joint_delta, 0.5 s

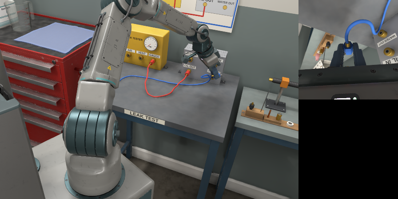R joints -41 49 -48 87 27 32 23, 727 57 119, 46 -25 -85, 50 87 1, 19. Torso joints 518. Base. Camera -205 -432 654, 61 56 -56, 71 -71 5

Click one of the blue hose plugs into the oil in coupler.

R620453675485498436259481 B500500500
